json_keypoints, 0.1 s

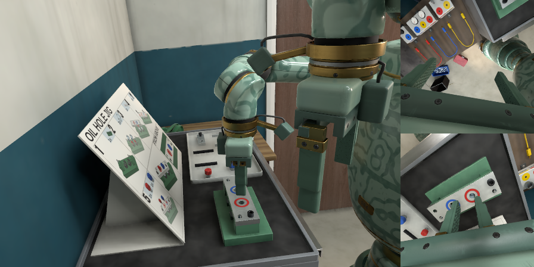R 479 52 1055, 1 0 -100, 29 96 0, 28. L 418 272 1204, 1 0 -100, -71 -70 0, 110. Base. Camera 577 546 1388, -4 -92 -39, -99 8 -9
{"right": {"points": [477.7, 51.4, 1175.0, 471.9, 28.9, 1054.9, 485.7, 74.5, 1055.1]}, "left": {"points": [416.4, 272.6, 1324.1, 371.3, 226.4, 1203.8, 463.9, 317.7, 1204.3]}, "base": [0.0, 0.0, 0.000]}

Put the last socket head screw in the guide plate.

{"right": {"points": [483.9, 8.2, 1176.6, 481.5, -16.1, 1056.7, 487.1, 31.2, 1056.5]}, "base": [-0.1, 0.0, 0.000]}
